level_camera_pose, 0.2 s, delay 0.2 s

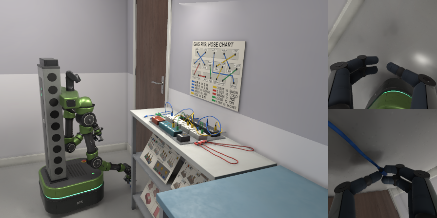R -292 1286 2222, -24 79 57, -95 -32 5, 1, tips 0 -10 129, 12 12 132, -12 5 129. L -651 983 2476, -9 94 33, 87 24 -44, 16, tips 0 17 130, 12 -16 131, -12 -16 130. Base. Camera 1334, 1 24 97, 100 -3 0
R427821805476579557405468505001t500500500i500500500m500500500 L337746869491594533587524456016t500500500i500500500m500500500 B500500500

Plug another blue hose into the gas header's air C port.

R427823806476579557406468504000t500502499i500492496 Li500501500m500501500
